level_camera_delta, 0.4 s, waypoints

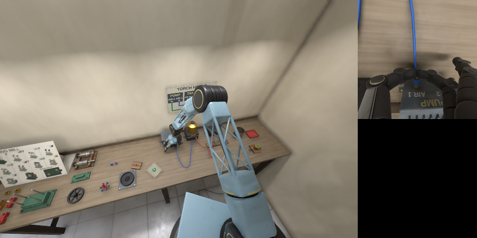R -44 973 614, -8 100 2, -97 -7 -25, 0, tips 0 -15 159, 30 95 176, 0 6 162, -30 95 176. Base. Head 15 45. Camera 1814, 0 71 71, 100 0 0

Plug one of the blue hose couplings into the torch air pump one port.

R495497516501500500500t500521485i500500500m500468473r500499500 B500500500
